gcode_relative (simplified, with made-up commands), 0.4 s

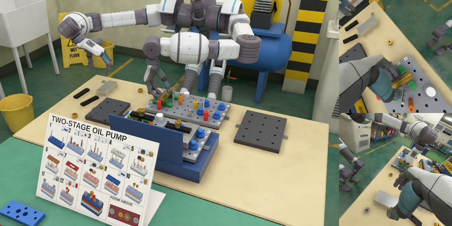R 675 -386 137, -15 0 -99, 4 100 -1, 74, tips 22 11 154, 34 105 155, 9 105 155. L 708 -9 74, 4 60 -80, 10 79 60, 41, tips 21 -29 153, 33 -91 155, 9 -90 155. Base. Camera 2013 506 877, -78 -29 -55, -35 94 -1

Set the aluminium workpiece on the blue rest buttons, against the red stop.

T1 G91 G1 X1.4 Y16.6 Z-41.2 A0.0 B0.0 C0.0 S74.0
T2 G91 G1 X-0.2 Y-3.0 Z27.1 A0.0 B0.0 C0.0 S40.2
T2 M100 (index) 0.0 4.2 -0.2
T2 M100 (middle) 0.0 2.8 0.0
